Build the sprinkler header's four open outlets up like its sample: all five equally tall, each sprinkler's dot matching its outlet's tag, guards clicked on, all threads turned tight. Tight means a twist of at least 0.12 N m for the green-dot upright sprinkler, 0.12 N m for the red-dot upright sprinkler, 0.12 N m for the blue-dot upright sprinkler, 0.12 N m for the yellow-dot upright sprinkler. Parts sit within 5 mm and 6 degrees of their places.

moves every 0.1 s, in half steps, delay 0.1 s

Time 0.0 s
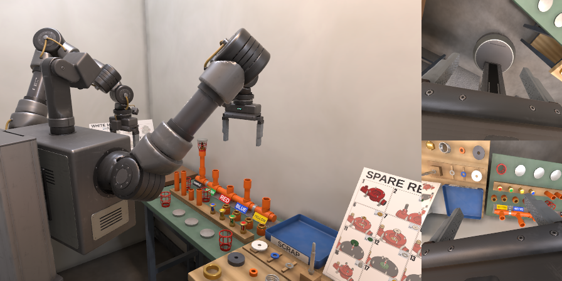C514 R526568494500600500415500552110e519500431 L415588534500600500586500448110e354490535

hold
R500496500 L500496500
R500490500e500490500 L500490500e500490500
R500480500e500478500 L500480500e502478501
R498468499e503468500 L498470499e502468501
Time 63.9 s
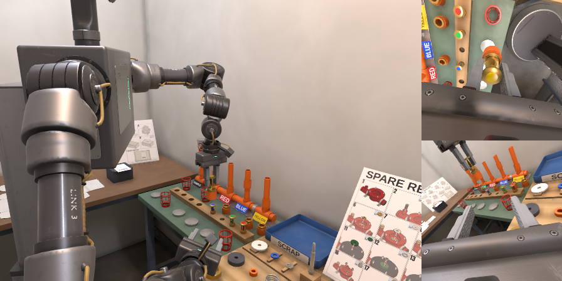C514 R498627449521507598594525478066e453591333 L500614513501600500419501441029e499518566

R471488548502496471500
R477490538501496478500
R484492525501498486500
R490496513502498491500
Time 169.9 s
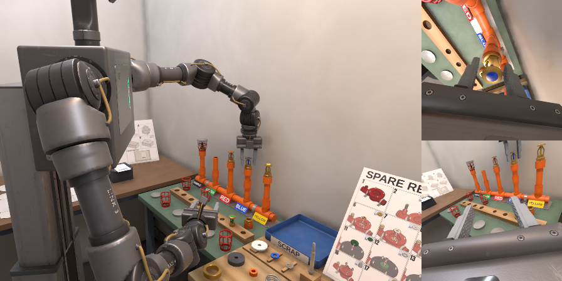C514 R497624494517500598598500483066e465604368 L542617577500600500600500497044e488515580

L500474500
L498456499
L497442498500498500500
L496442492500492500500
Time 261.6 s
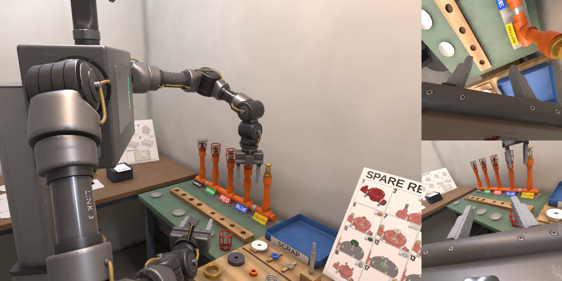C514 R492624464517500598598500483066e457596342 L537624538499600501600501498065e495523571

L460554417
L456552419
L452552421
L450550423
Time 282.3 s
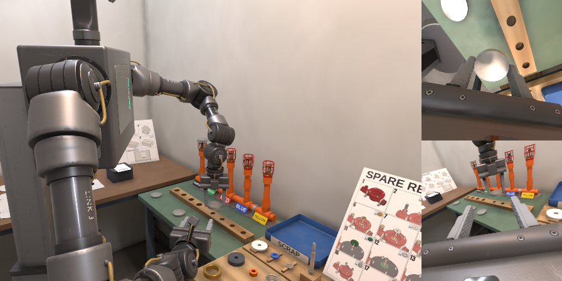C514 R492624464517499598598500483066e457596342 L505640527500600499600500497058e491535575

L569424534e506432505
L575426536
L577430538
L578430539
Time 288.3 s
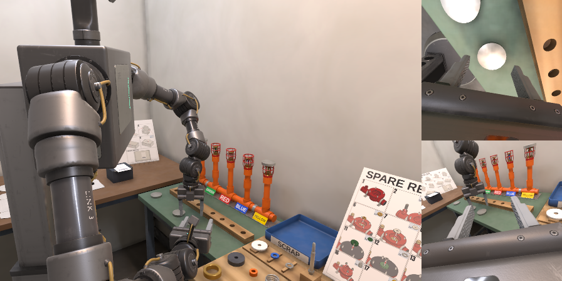C514 R492624465517500598598500483066e457596342 L479664544500600500600500498076e470551589

L500502500
hold
hold
L500508500
L502516501
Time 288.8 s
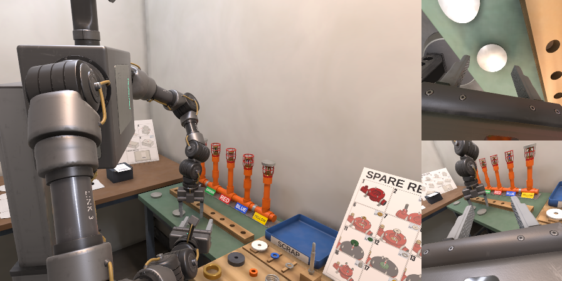C514 R492624464517500598598500483066e457596342 L479665544500600500600500498076e470551588

L500526503
L499530502
L499526502
L500518500
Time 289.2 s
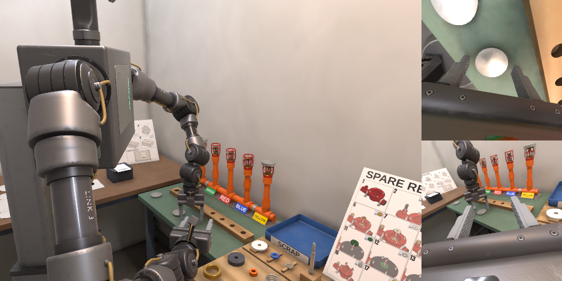C514 R492624464517500598598500483066e457596342 L479670544500600500600500498076e470555587

hold
hold
L500500500500500500460
L500500500500500500460
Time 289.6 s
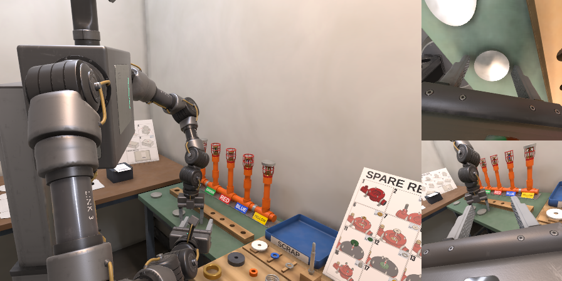C514 R492624464517500598598500483066e457596342 L479673544500600500600500498076e470556586

L500500500500500500460
L500500500500500500460
L500500500500500500490
L500500500500500500490
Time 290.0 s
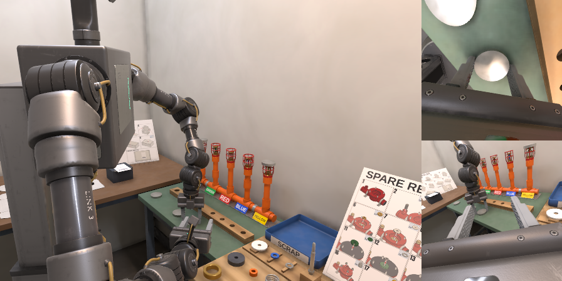C514 R492624464517500598598500483066e457596342 L479673544500600500600500498058e470556586

L500500500500500500490
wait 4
L500488500
L502472501
L503446502
L508424503e507446520
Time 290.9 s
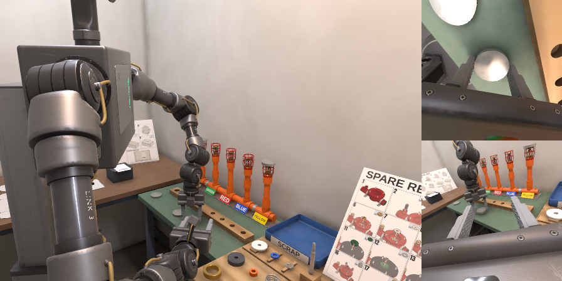C514 R492624464517500598598500483066e457596342 L479668544500600500600500498058e470554587

L518406509
L526400515
L538400519
L549404524
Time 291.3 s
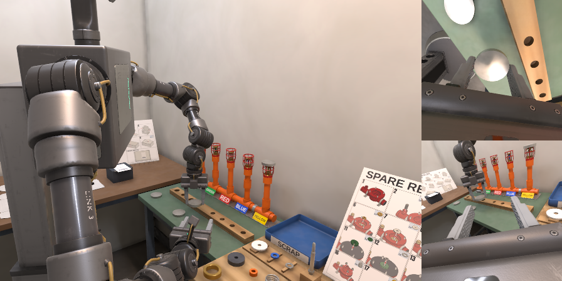C514 R492624464517499598598500483066e457596342 L484648547501600500600499498058e470541593

L557410530
L565416534e505434506
L570422537e508434503
L574426538e508442499
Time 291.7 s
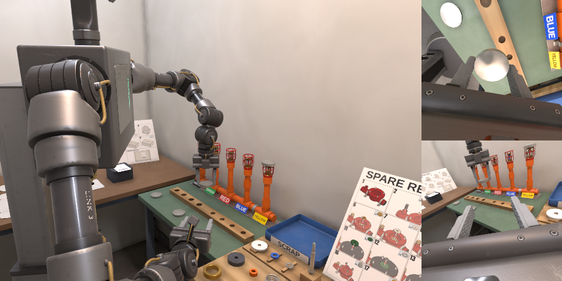C514 R492624465517499598598500483066e457596342 L497629553500600500600500498058e470526596

L576430539e508452499
L576430539
L577430540
L576432542
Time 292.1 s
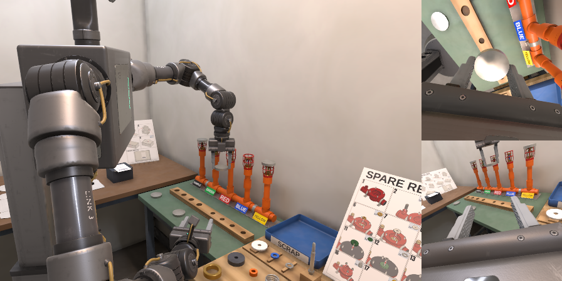C514 R492624464517500598598500483066e457596342 L513613562500600500600500498058e472515595

L577432540
L578436539
L576446539
L571460538
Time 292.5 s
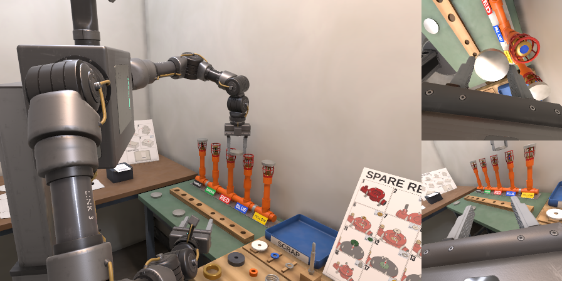C514 R492624464517500598598500483066e457596342 L530599571500600500600500498058e476507591

L559486532
L545508524
L525520514
L509522504
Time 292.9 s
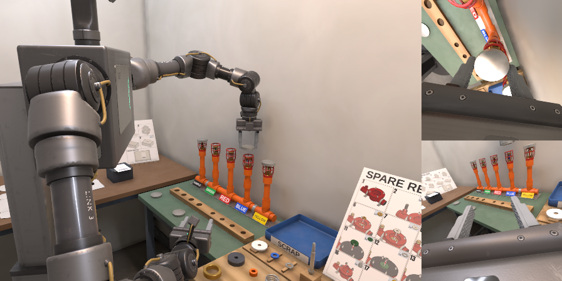C514 R492624464517500598598500483066e457596342 L542597577500600500600500498058e484506584

hold
L497504500
hold
L500500500
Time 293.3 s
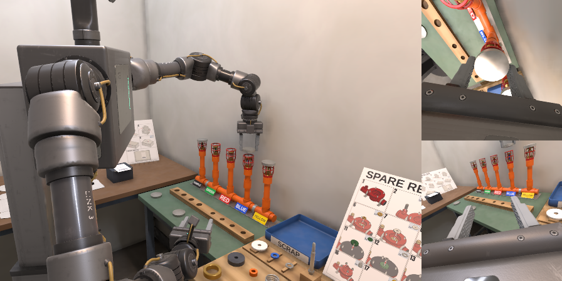C514 R492624464517500598598500483066e457596342 L542599577500600500600500498058e485507583

hold
L500502500
L498508499
L498518499
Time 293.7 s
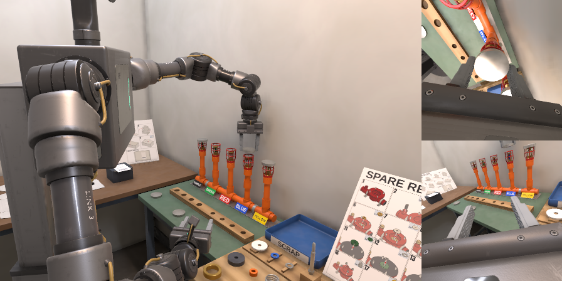C514 R492624464517500598598500483066e457596342 L542600577500600500600500498058e485508583

L500526500
L502530501
L500524500
L500516500
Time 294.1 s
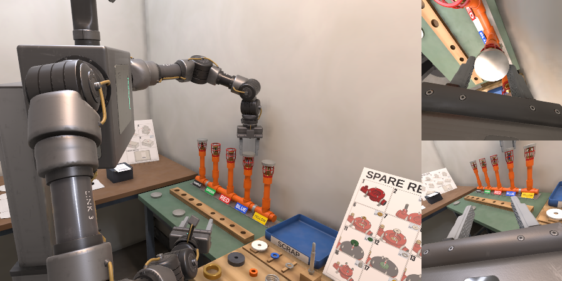C514 R492624464517500598598500483066e457596342 L542606577500600500600500498058e486511583

L500506500
hold
hold
hold
L500500500500500500515
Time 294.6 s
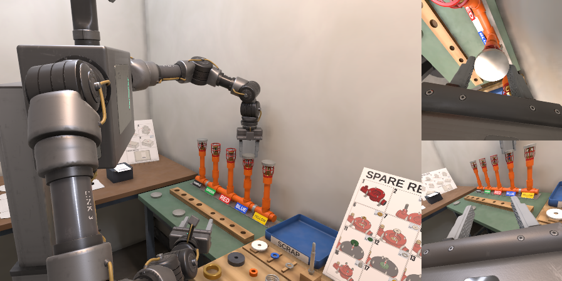C514 R492624464517500598598500483066e457596342 L542607577500600500600500498058e486512583

hold
hold
hold
L500498500
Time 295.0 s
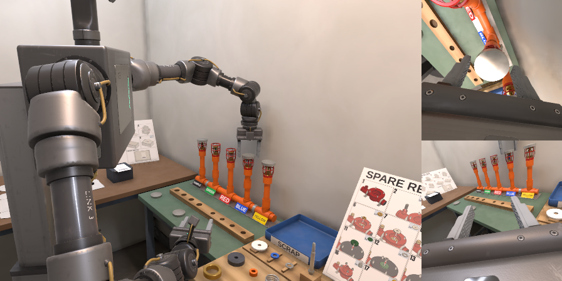C514 R492624464517500598598500483066e457596342 L542607577500600500600500498073e486512583

L500490500
L500474500
L498450499
L492432497
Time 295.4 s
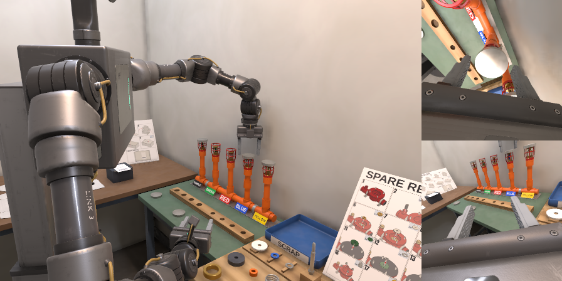C514 R492624465517500598598500483066e457596342 L542603577500600500600500498073e486510583

L481430496500498500500
L466442495
L447474490499498502500
L432510491499498502500
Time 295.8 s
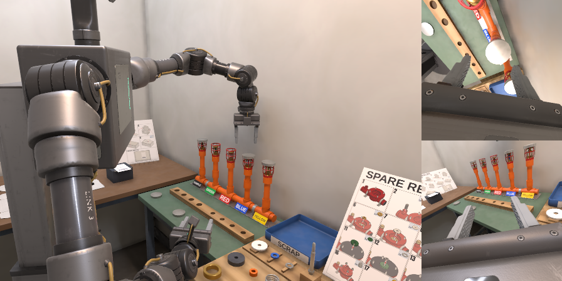C514 R492624464517499598598500483066e457596342 L537590576501600500600499499073e481502587

L423542490500496500500e453514540
L422562487e454528538
L424572485499498502500e460540533
L427576488499496502500e464542528
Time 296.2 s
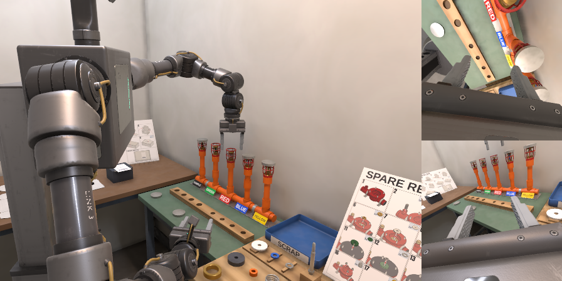C514 R492624465517500598598500483066e457596342 L520600574500600500600500501073e471505595

L428576489e469538522
L427578488500498500500
L427578488500496500500
L427576488
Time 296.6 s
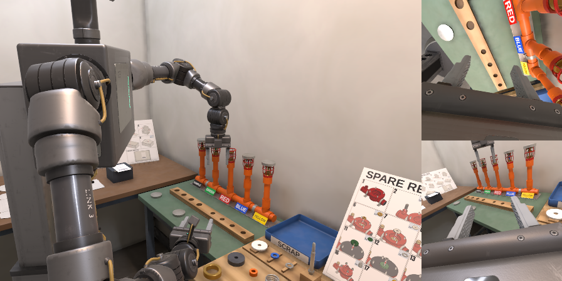C514 R492624464517500598598500483066e457595342 L505617571500600500600500503073e464514601

L428574489498498499500
L427576488498496499503
L427578488500496500500
L427578488e471556506
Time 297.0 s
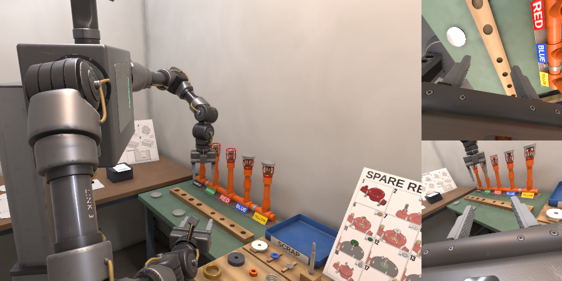C514 R492624464517500598598500483066e457595342 L489633569500600500600500506073e457524603

L430576487500498500500
L431574488500496500500
L433574490500496500500
L437572490
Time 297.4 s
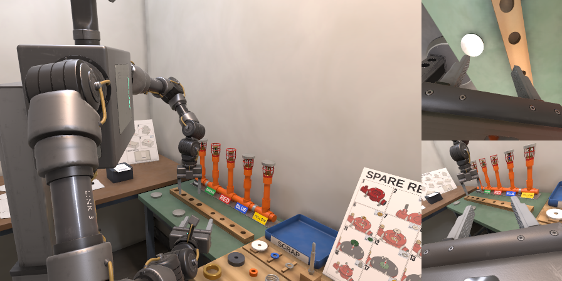C514 R492624464517500598598500483066e457596342 L473650566499600501600501509076e452535604

L449562492498498499500
L462550494
L475536496500498500500
L488522499
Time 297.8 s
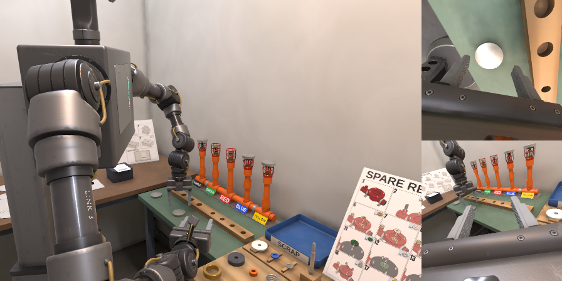C514 R492624464517500598598500483066e457596342 L463663564500600500599500510076e448544603

hold
L498502499
hold
L500500500
hold
L501508498
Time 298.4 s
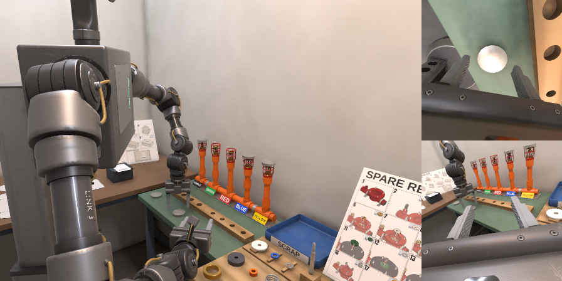C514 R492624464517500598598500483066e457596342 L462665564500600500599500511076e448546602

L501516498
L500526500
L500532500498500499500
L500528500
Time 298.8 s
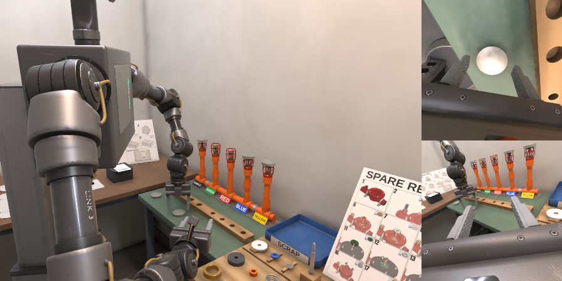C514 R492624464517500598598500483066e457596342 L462668564500600500599500511076e449548601

L500518500
hold
L500502500
L500500500500500500460
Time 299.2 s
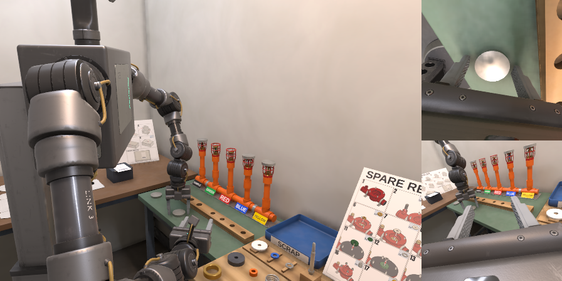C514 R492624465517500598598500483066e457596342 L462673564500600500599500511076e449551600

L500500500500500500460
L500500500500500500460
L501500498500500500460
L500500500500500500460
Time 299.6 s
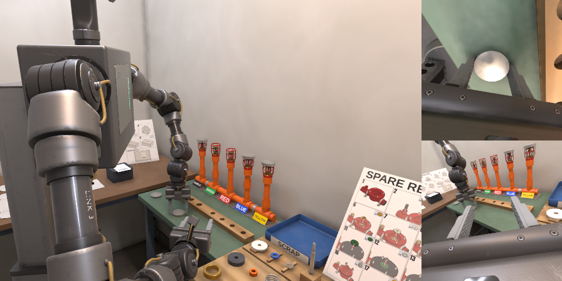C514 R492624464517500598598500483066e457596342 L462673564500600500599500511058e449551600

L500500500500500500490
L500500500500500500490
L500500500500500500490
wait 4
L500488500
L500470500
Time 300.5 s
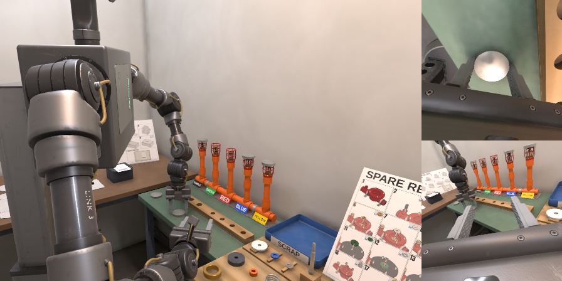C514 R492624464517500598598500483066e457596342 L462672564500600500599500511058e449551600

L503446502
L508424503e490446523
L517406510
L525400516
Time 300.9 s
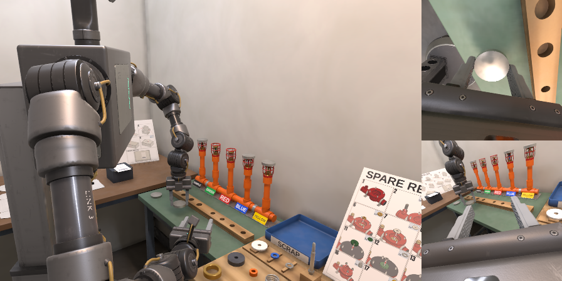C514 R492624465517499598598500483066e457596342 L464659565500600499599500510058e447544603

L539400522
L547406528502498501500
L556410535
L561414538
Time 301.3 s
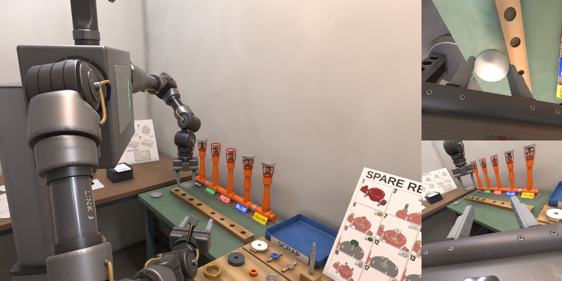C514 R492624464517499598598500483066e457596342 L472638570500600500599500511058e443530608

L567422540
L572426541
L573430542500498500500e524464495
L575432544e525462494
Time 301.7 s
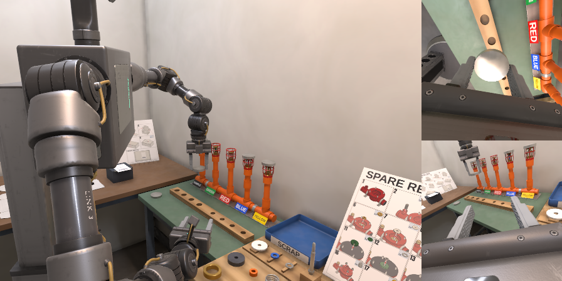C514 R492624464517499598598500483066e457596342 L487621579500600500599500512058e443522609

L574432545
L574432545
L576432545
L575436544e548462479
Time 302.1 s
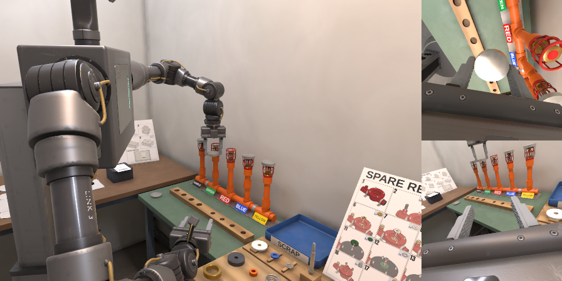C514 R492624464517500598598500483066e457596342 L504606589500600499599500512058e449514607

L575446544502498501500e555456474
L570458543e557470470
L559484534e550490473
L544510525501500498500e538502479
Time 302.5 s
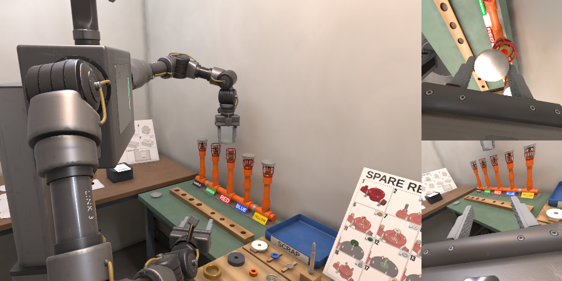C514 R492624464517500598598500483066e457596342 L519595598500600499599500513058e461507601

L522522517
L507520508
L500512500
hold
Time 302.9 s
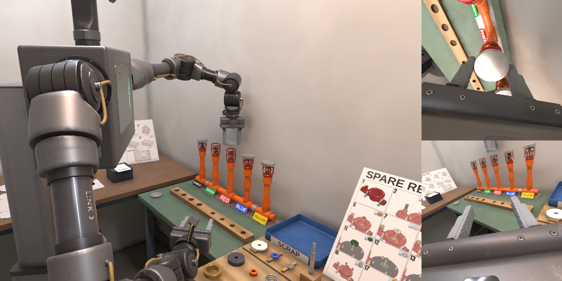C514 R492624465517500598598500483066e457596342 L524599601500600500599500513058e467508598

L498500499
hold
L500502500
L500508500
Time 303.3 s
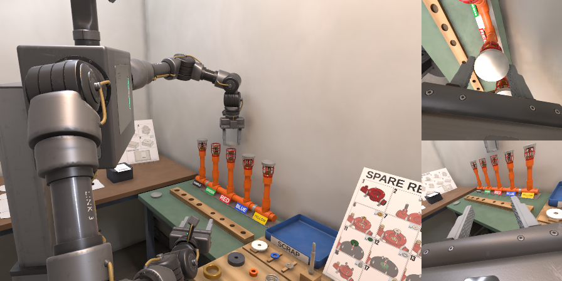C514 R492624464517500598598500483066e457596342 L524600601500600500599500513058e467508598

L497518500
L498526499
L500530500
L500524500
